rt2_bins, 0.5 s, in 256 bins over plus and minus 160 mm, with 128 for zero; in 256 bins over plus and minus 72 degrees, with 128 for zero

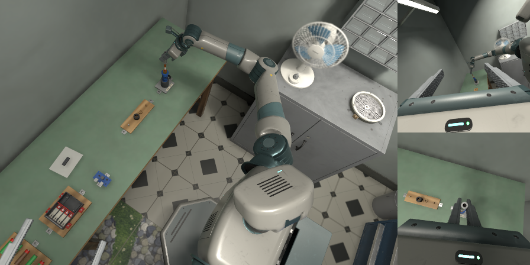R 712 -537 1044, 51 6 -86, 12 -99 0, 15. L 383 259 1531, 30 -95 -7, -91 -26 -32, 128. Base. Camera 218 177 2094, 11 -40 -91, -84 -53 13

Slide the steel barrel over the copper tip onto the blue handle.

0 128 128 118 128 128 128 255 128 128 128 128 128 128 0 128 128 128
